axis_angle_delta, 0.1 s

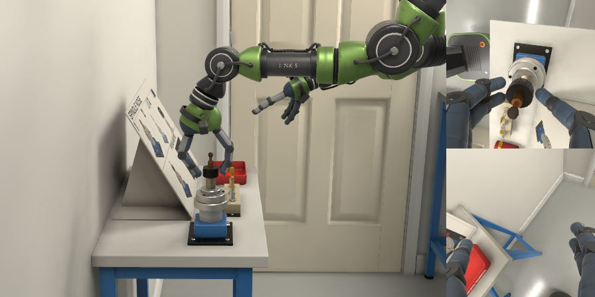R 377 -495 139, 58 -35 -74, -75 -57 -32, 126, tips 0 -75 146, 12 74 147, -12 74 147. L 631 70 159, -18 2 -98, 98 -11 -18, 39, tips 0 29 145, 12 -28 146, -12 -28 146. Base. Camera 789 1486 626, -13 -95 -28, -99 13 0

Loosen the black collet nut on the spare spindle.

right position: 0.0 0.0 0.0
left position: 0.0 0.0 0.0; rotation: 0.99 -0.12 0.06 0.1; gripper: 3.5; thumb: 0.0 -0.3 0.0; index: 0.0 0.4 0.0; middle: 0.0 0.4 0.0
base: 0.0 0.0 0.0
